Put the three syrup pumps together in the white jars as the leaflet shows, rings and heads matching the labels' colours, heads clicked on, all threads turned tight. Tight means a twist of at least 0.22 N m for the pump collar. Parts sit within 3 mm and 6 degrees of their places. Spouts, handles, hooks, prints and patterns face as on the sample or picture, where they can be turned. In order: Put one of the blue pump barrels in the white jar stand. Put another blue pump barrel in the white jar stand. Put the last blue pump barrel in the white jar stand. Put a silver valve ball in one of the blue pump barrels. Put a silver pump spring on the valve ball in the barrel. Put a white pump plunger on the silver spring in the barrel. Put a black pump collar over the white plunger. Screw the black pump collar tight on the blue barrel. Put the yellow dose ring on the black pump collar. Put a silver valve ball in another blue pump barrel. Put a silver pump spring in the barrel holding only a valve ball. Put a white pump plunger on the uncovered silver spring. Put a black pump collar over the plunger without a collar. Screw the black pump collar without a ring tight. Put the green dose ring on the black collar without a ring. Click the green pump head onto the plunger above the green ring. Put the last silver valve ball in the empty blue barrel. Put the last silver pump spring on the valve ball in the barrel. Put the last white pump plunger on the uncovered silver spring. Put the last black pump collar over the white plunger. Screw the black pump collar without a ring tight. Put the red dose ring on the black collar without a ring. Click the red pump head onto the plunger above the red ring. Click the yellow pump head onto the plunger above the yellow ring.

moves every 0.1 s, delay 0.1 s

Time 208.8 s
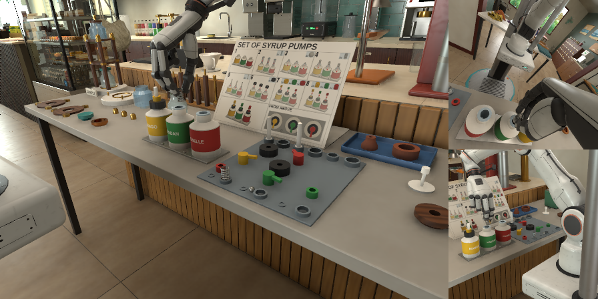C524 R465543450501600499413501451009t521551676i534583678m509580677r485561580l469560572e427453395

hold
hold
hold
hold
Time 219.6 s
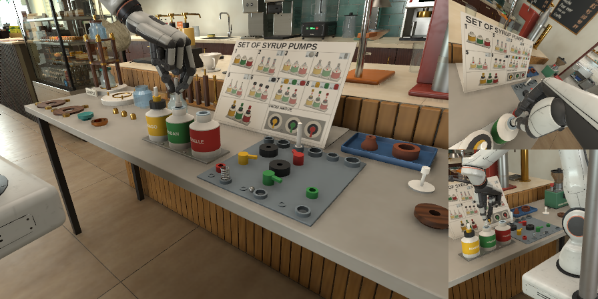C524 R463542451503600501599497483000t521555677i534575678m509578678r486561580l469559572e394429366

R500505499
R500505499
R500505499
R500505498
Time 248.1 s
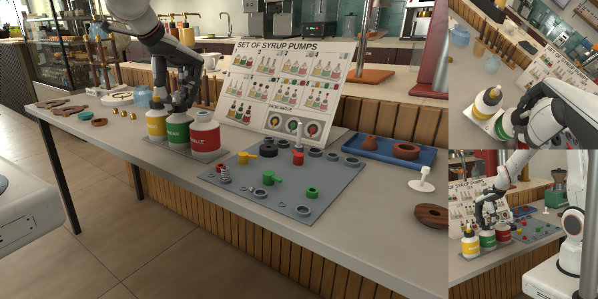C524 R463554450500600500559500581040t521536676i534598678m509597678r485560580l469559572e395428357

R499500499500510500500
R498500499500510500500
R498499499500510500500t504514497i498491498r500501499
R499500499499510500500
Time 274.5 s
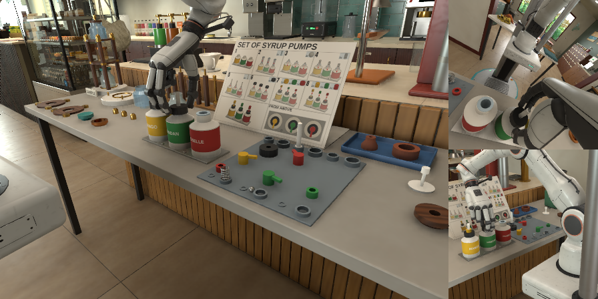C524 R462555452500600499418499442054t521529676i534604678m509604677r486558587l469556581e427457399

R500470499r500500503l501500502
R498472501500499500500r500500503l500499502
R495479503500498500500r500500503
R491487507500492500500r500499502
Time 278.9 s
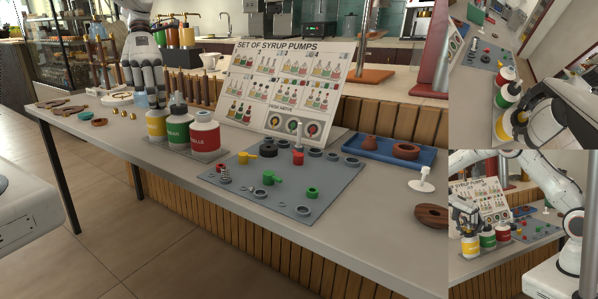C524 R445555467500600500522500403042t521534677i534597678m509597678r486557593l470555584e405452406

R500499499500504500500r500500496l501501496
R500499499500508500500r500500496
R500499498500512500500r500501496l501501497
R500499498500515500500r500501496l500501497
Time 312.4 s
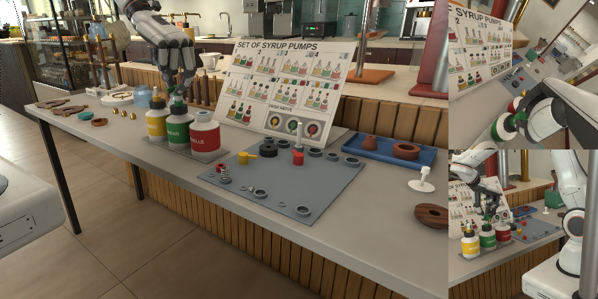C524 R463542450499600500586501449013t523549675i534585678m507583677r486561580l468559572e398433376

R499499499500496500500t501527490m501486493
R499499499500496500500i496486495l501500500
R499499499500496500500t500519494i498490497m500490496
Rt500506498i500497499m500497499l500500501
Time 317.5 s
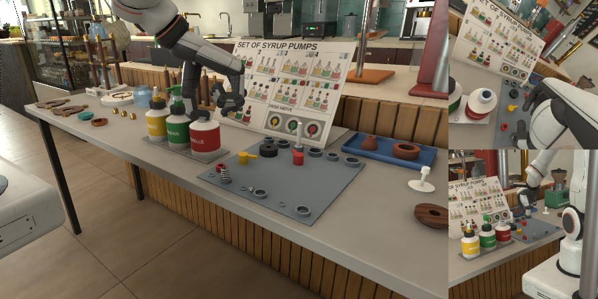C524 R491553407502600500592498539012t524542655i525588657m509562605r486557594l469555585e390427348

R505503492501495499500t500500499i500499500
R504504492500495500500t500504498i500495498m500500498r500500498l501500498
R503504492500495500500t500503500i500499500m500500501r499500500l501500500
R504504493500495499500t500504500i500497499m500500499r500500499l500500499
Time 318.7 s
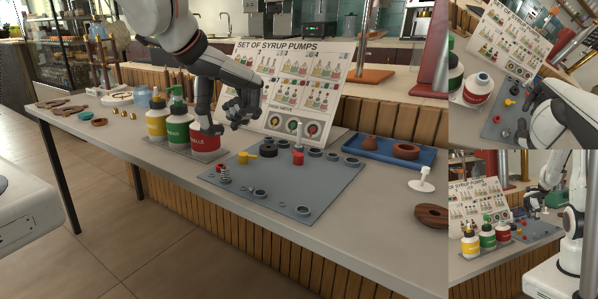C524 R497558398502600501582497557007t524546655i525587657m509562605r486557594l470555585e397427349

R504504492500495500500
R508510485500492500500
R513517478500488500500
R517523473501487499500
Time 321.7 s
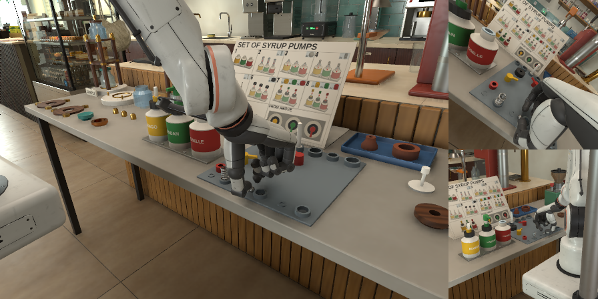C524 R508582382503600504563494577007t524546655i525587657m509562605r486557594l470555585e428437347

R499504500
R500504500
R500504500
R499505500
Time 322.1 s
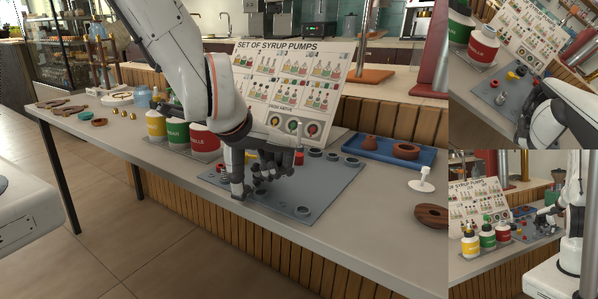C524 R508584382503600504563494577007t524546655i525587657m509562605r486557594l470555585e430438347

R499504500
R499499500
Rt500499501i499500500
hold
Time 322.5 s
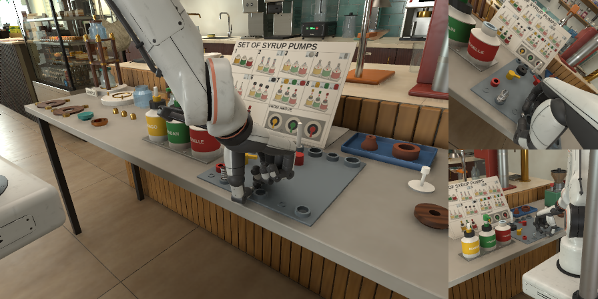C524 R508586382503600504563494577006t524546654i525587657m509562605r486557594l470555585e431438347

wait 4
R499500500
R499501500t500503500i500497500
Rt500505500i501495500
Ri501495500
Rt500503500i501495500
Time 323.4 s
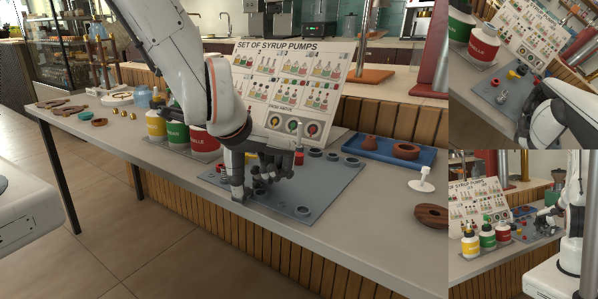C524 R508586382503600504563494577003t524549654i525585657m509561605r486557594l470555585e431438347

Rt500502500i500495500
Rt500498500i499500500
Rt500500499i500499499m500500499r500500499l500500499
Rt501502498i501498498m500500495r500500496l501500496
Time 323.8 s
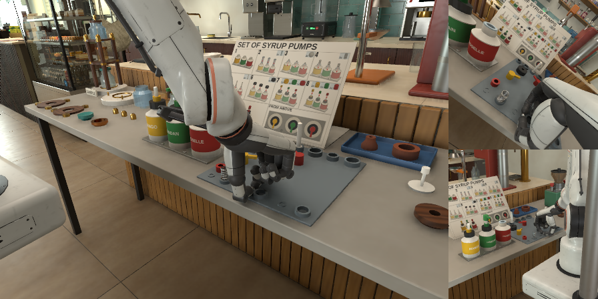C524 R508586382503600504563494577000t524550655i526581657m509561605r486557594l470555585e431438347

hold
Rt500503499i500497499m500500495r500500496l501501496
Rm500500495r500500496l501501496
Rr500500496
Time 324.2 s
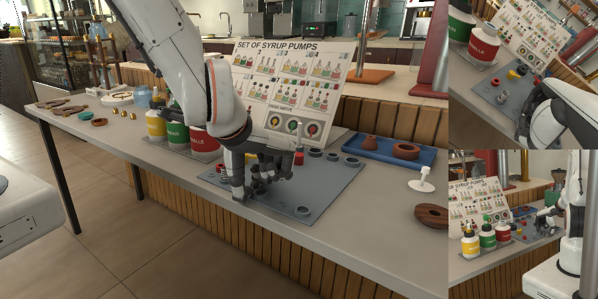C524 R508586382503600504563494577000t525551653i526580656m509562600r486557589l470556581e431439347

Rm500500496r500501496l500501497
Rm500500496r500501496l500501497
Rm500501497
Rm500501498r499502498l500501498
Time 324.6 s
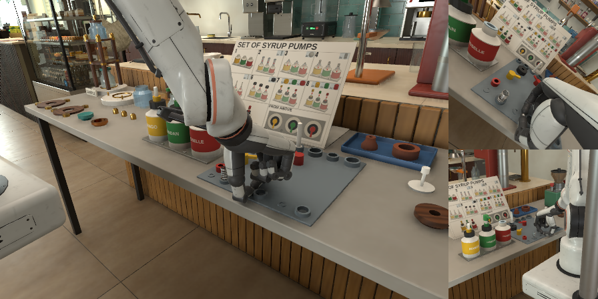C524 R508586382503600504563494577000t524551653i526580656m509562594r486558584l470557576e431439347

R500499500
hold
R500498500
hold
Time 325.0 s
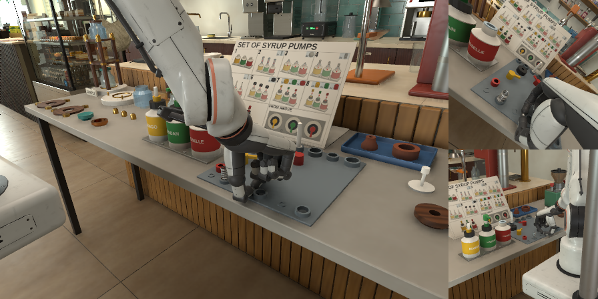C524 R508586382503600504563494577000t524551654i526580656m509563592r486559582l469558574e431438347

R499497500
R499496500
R499495500
R500495500
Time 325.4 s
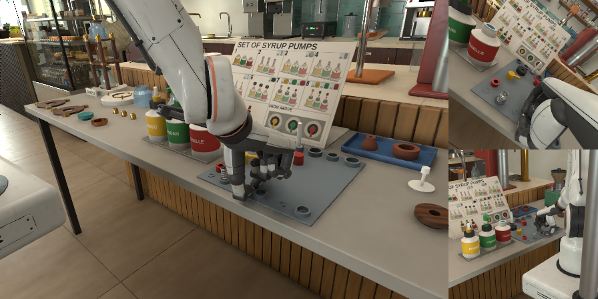C524 R508585382504600504563494577000t524551654i526580656m509563592r486559582l469558574e430438347

R500493500
R499491500
R498488502
R497483504
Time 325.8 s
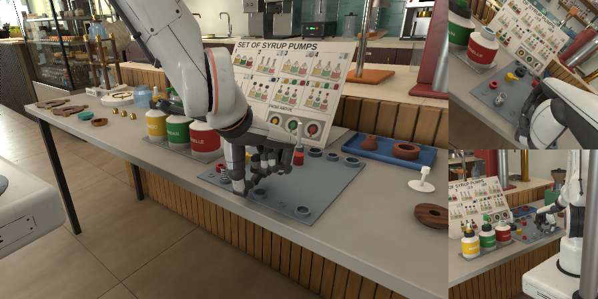C524 R508582382504600504563494577000t524551654i526580656m509563592r486559582l469558574e428437347

R494477512500502501500
R490472521499503501500
R485470530499504501500
R482471536499506501500
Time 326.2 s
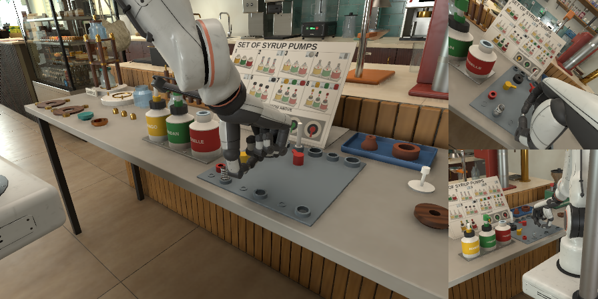C524 R506573387503600504565495576000t524551654i526580656m509563592r486559582l469558574e419433349

R482475538499507501500
R483478538499507501500
R484483532500506502500
R487488526500504502500
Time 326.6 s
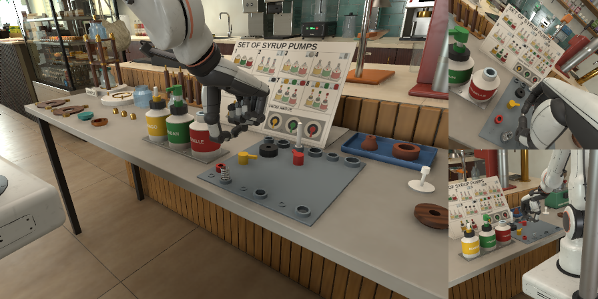C524 R498562403502600501572498569000t524551654i526580656m509563592r486559582l469558574e404428351

R490490522500504501500
R490490522500504501500
R489491522501504501500
R490493521501504501500
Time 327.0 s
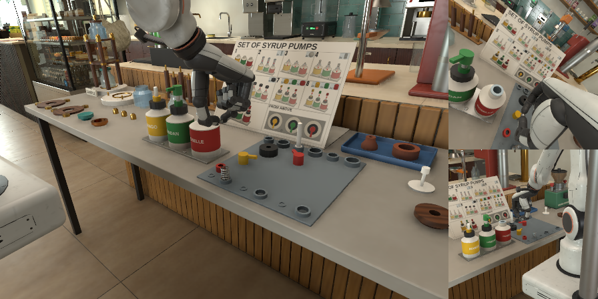C524 R492557413501600500577499564000t524551654i526580656m509563592r486559582l469558574e398427352

R490493522500503501500
R490492522500503501500
R488494523500503500500
R486496527500502500500
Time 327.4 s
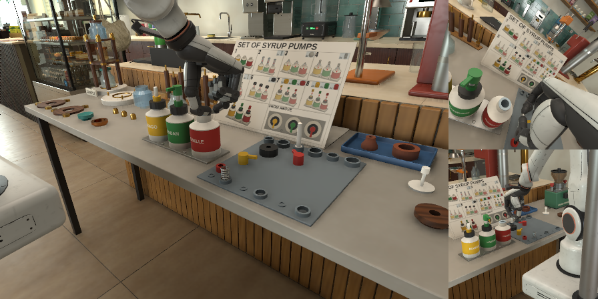C524 R488554422500600500580500560000t524551654i526580656m509563592r486559582l469558574e396427353

R487499527
R491504519
R494506510
R497505504
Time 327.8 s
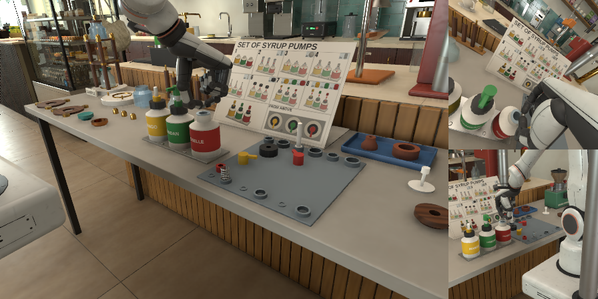C524 R482554432500600500581500559000t524551654i526580656m509563592r486559582l469558574e397427355

hold
R500500499501501500500
hold
hold
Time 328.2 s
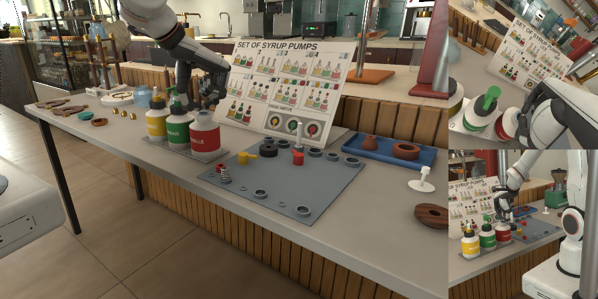C524 R482556434500600500581500558000t524551654i526580656m509563592r486559582l469558574e397428356

hold
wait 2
R500499498499500500500
hold
hold
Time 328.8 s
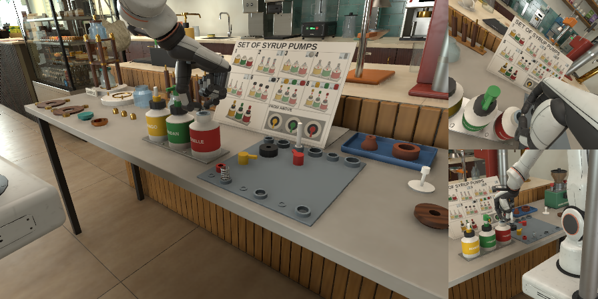C524 R482555433500600500581500558000t524551654i526580656m509563592r486559582l469558574e397428356

hold
R500501499501500499500
R500502499
R500502499502500498500
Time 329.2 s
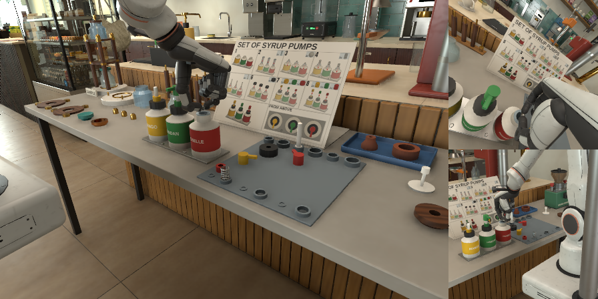C524 R482556433500600500581500558000t524551654i526580656m509563592r486559582l469558574e397428356

R499501500502500497500
R499501500502500497500
R499501500t501502500r500501499
Rt500501500i500499500
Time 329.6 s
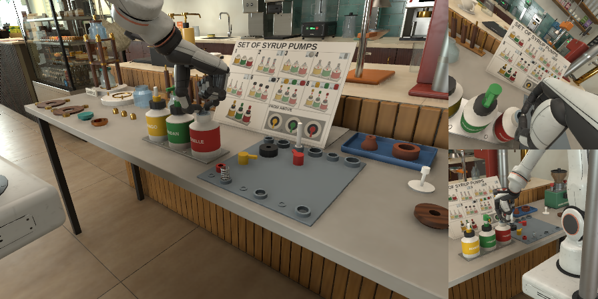C524 R482557433504600503581496558000t524551654i526580656m509563592r486559582l469558574e397428355

Rt500499500i500501500r500499500
Rr500499500
Rt500498500i500502500
Rt500497500i499504500m500500501r500500501l500500501
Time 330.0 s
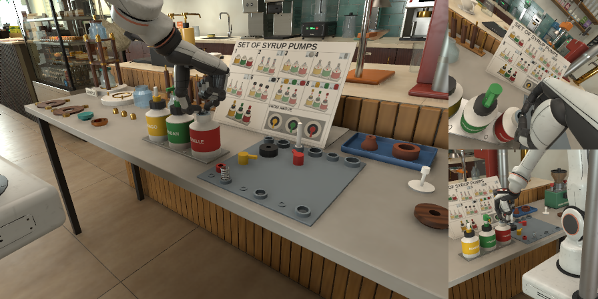C524 R482557434504600503581495558001t524550654i526581656m509563592r486559582l469558574e397428355

Rt500496500i499506500m500499507r500498504l500498505
Rm500500508r500497505
Rm499500508r500499507l500500504
Rt500499501m499500503r500500506l500501504
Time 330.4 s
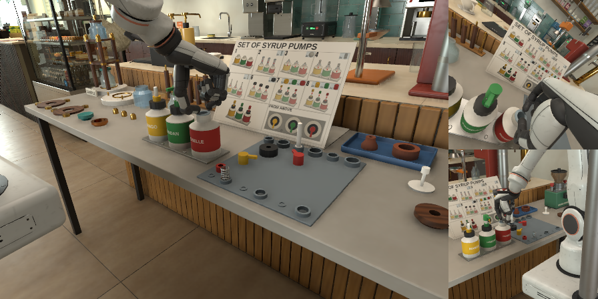C524 R482557434504600503581495558007t524546654i525587656m509562599r486556587l469556579e397428355

R500499499m500500503r500501505l501500502
R500491499m500500503r500500503l501500502
R500483499r500500502l501499502
R499480500m500500503
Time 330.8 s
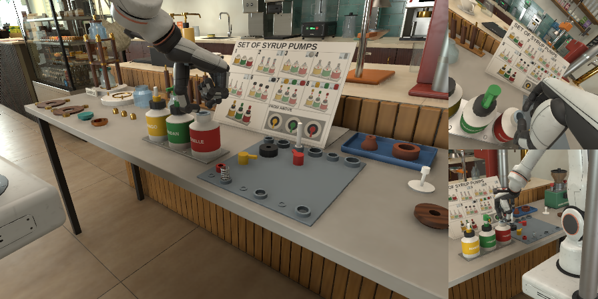C524 R482556433504600503581495558008t524545655i525588656m509562603r486557592l469557582e396427355

R499483500
R499490500l500499501
hold
hold
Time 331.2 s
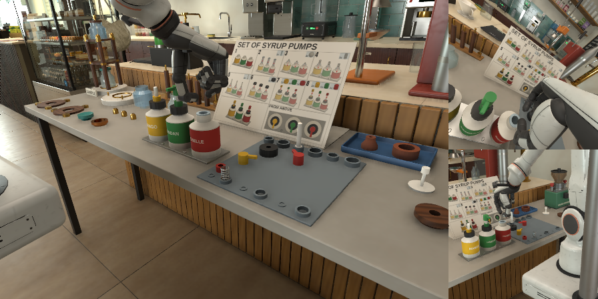C524 R482549433504600503581495558008t524545655i525588656m509561605r486557594l470556584e392427351

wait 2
Rt500499501i500502503m500500501
Rt501489511i498514514m499501515
Rt500469522i501535522m497517546
Rt498451519i506549516m496558565
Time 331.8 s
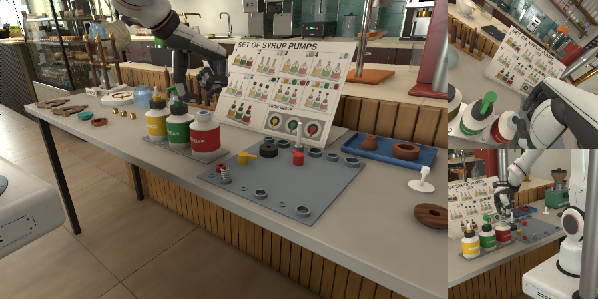C524 R482549434504600503581495558014t524542659i524593663m509561610r486557594l469555584e393427352

Rt499454508i505539505m498574552
Rt498473499i507517499m503563522
Rt499488497i505507498m504535502
Rm503515499
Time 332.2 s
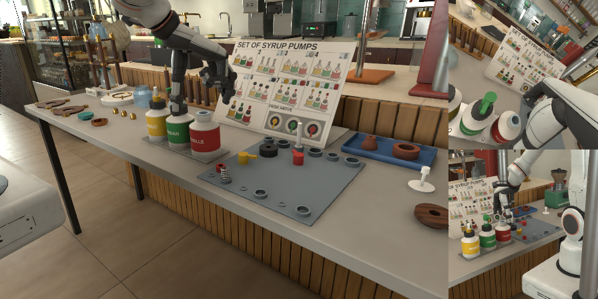C524 R482549434504600503581495558130t523488676i530644678m506635679r486557594l469555584e393427352

hold
Rm500501500
hold
hold
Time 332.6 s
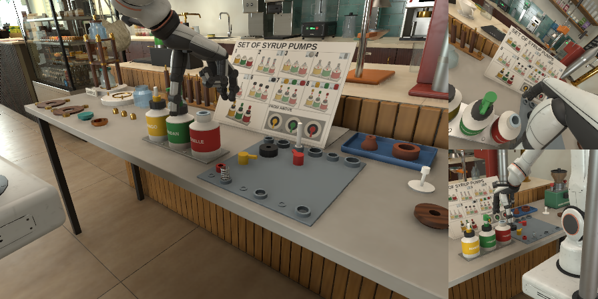C524 R482549434504600503581495558136t522484675i533645678m509649678r486557594l469555584e393427352

R500498498t500503501i500502499
R502495493t499512502i500496500m500494500
R503493488500498500500t500517502i501491500m500488500
R503495485500496501500t500514501m500488500
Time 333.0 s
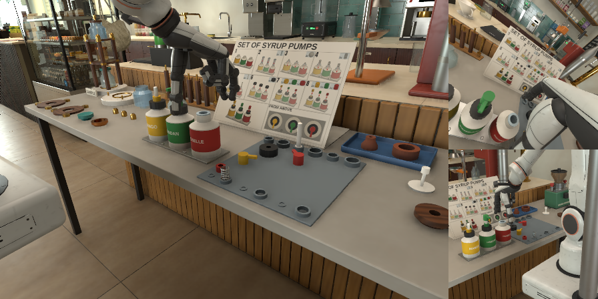C524 R482548432504600503581495559128t521492677i533638680m509645678r486557594l469555584e392427351

R504499485500495501500t500510500m500488500
R504502486499494500500t500509499i500495498m500488500
R504502485499494500500t500510499i500491499m500488500
R504501485500494500500t500511500i500490500m500488500
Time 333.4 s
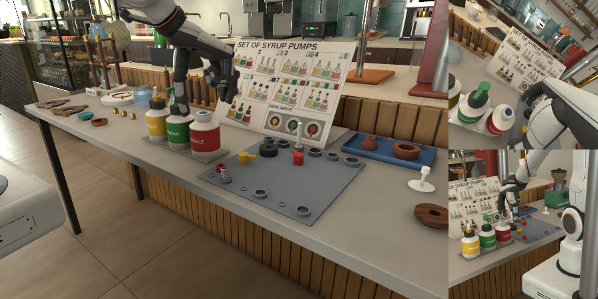C524 R484548426503600503576496565100t522508677i534631678m509628678r486557594l469555584e391427349

R504503484500493501500t500511500i500488500m500488500
R504505484499490501500t500510500i500487500m500488500
R505505484499489500500t500509500i500488500m500488500
R505505482499487500500t500509500i500488500m500488500
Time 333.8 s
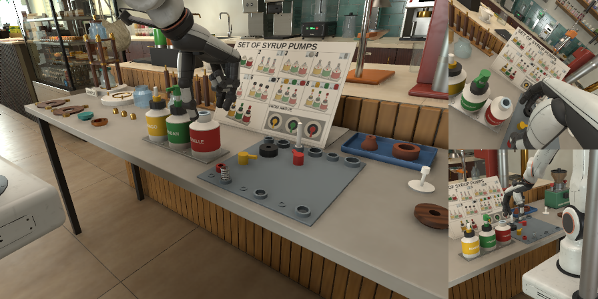C524 R486549419502600502567497574071t522521677i534615678m509613678r486557594l469555584e392427349

R505507480499485501500t500509500i500488500m500488500
R506510478499483501500t500509500i500488500m500488500
R507510478499482501500t500509500i500488500m500488500
R507511477499482501500t500509500i500488500m500495500
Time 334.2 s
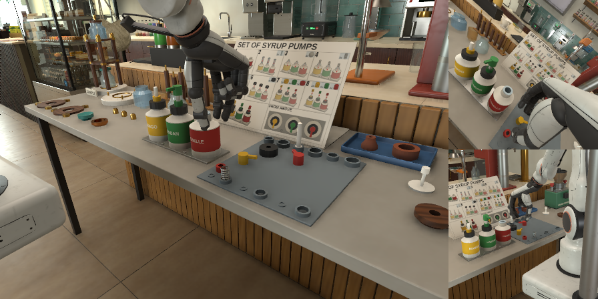C524 R488552412501600502551498586047t522531677i534601678m509599678r486557594l469555584e398427350

R506513476499483500500t500510500i500494500m500495500
R506517474499484500500t500503500i500496500
R507521472498485501500t500504500
R507522475498489501500t500502499i500497499m500498499r500500499l501500500
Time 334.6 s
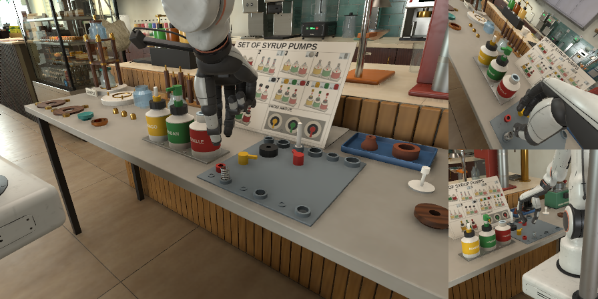C524 R492559400500600501524499597028t522541677i534590678m509590678r486557594l469555584e409429350

R504519484499495501500t500506499i499497499m500497499r500500496l501501497
R501512493t499501500i500501500m500501500r500500501l501500501
R500505498i500502501m500501501r500500502
Rl500500502
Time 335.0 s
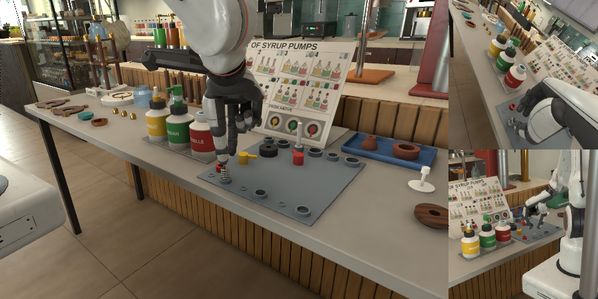C524 R494566394499600500517500599023t521545676i534589678m509589678r486557593l470555584e418433350

Rt500499500
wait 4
R499500500
R498500501
hold
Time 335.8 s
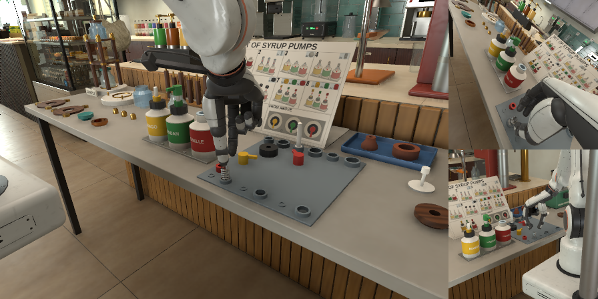C524 R494566394499600500517501599025t521543676i534590678m509590678r486557594l470556585e418433350

R499499500
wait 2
R500502500
R499508500501499499500
R499513500
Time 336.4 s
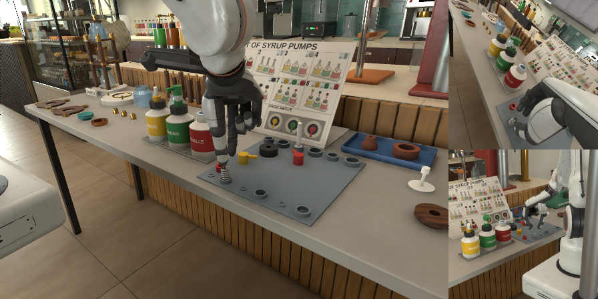C524 R494566394499600500517501599025t521543676i534590678m509590678r486557594l470556585e419433350

R499517500
R499516499
R499513499i500498499m500498499
R500507500t500504500i500494499m500494499
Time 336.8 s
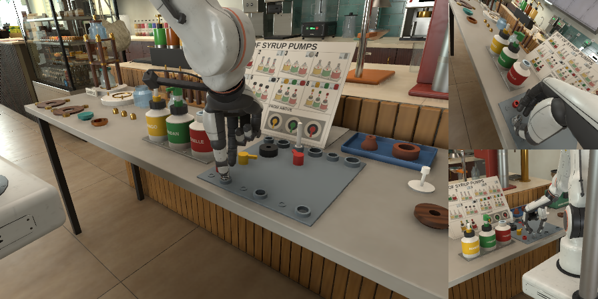C524 R494573394500600500516500599025t521543676i534590678m509590678r486557594l470556585e423435351

Ri500495500
Rt500504500i500496500m500496500
R499499500t500504500i500496500m500496500
Rt500504500i500495500m500496500
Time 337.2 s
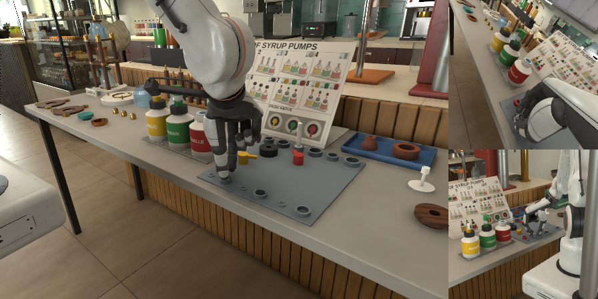C524 R494575394500600500516500599015t521547676i534585678m509584677r486557594l470556585e425435351

Rt500504500m500496500
Rt500502500i499500500m500500499
Rt501506498i499499499m500499499r500501497l500500498
Rt501509497i499497498m500497498r500500496l501500496
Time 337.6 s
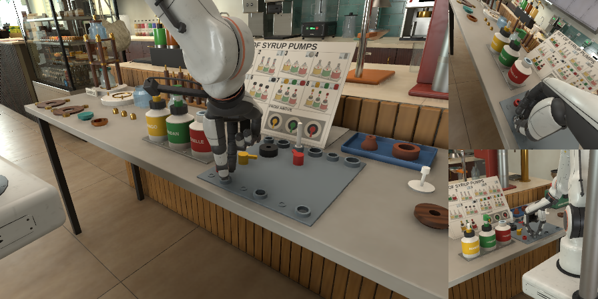C524 R494575394500600500516500599011t521549677i534582678m509581678r486557594l470556585e425435351

Rt501509497i499495498r500500496l501501496
R500495500i499494498m500495498r500500496l501501496
R500488500r500500496l501501496
R498479504499502500500r500500496
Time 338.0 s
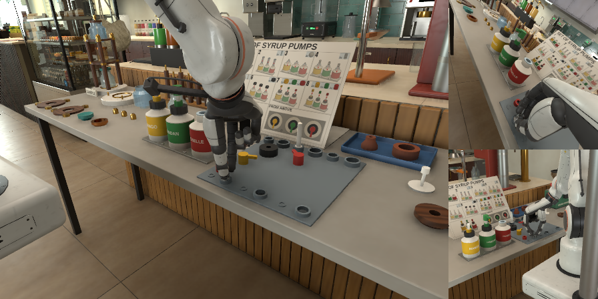C524 R494575394500600500516500599009t522551676i533582678m509581677r486557589l470557580e424435351

R496472511499505501500r499501496l500501497
R493467520500513501500t500509498r499501496l500501497
R491465528500522500500
R491470528500525499500r500501497l500501497
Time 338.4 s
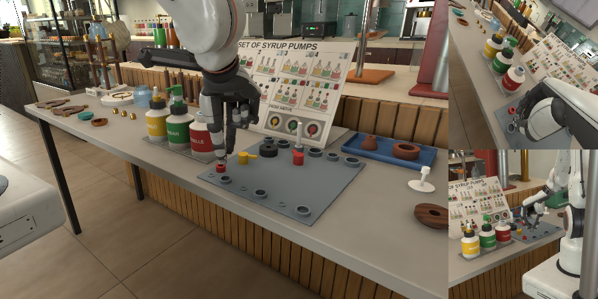C524 R493564399499600500526501597009t522550676i534582678m509580677r486558584l470558576e413431351

R493478522500522499500
R494483518500520500500
R495486515500518500500r499502498l500501499
R495489512501514500500
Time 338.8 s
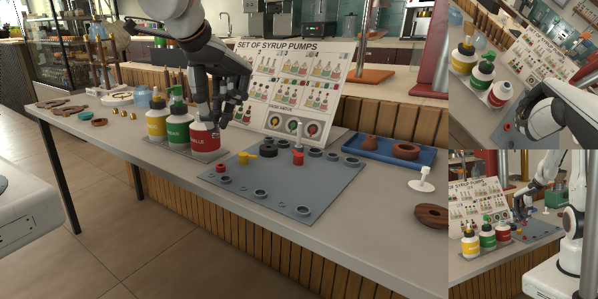C524 R489553409499600499558501582009t521550677i534582678m509581677r486558581l469559573e397427350

R496491510501511500500
R497493509500510500500
R497493510500510500500
R497492510500510500500
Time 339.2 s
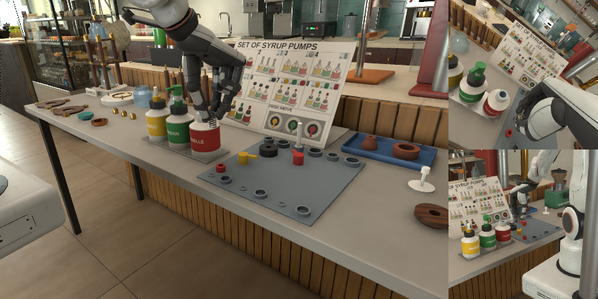C524 R487549414499600500572501569009t521550677i534582678m509581677r485560580l469560572e392427349

R497492509500510500500
R497492510500510500500
R496493511500509500500
R496493512500509500500
